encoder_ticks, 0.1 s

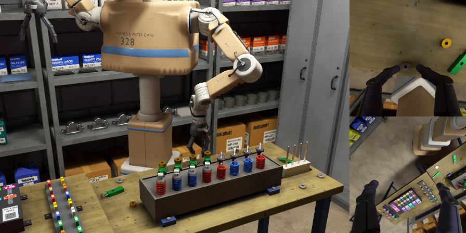R joints -12 146 31 111 -71 53 53, 312 -355 1362, 0 0 -100, 0 100 0, 126, tips 0 -74 146, 0 74 147. L joints 53 43 -117 115 -48 -45 -68, 159 273 868, 0 0 -100, 78 -63 0, 36, tips 0 27 146, 0 -25 147. Torso joints 703. Base. Camera 1574 528 1582, -91 -23 -35, -25 97 0
1913,3713,2402,3310,1237,2650,2649,126,0,-74,146,0,74,147,2647,2540,718,3358,1503,1531,1272,36,0,27,146,0,-25,147,703,0,0,2048

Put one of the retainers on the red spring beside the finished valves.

1913,3713,2402,3309,1238,2650,2649,126,0,-74,146,0,74,147,2600,2513,707,3321,1560,1506,1238,41,0,29,146,0,-28,147,703,0,0,2048
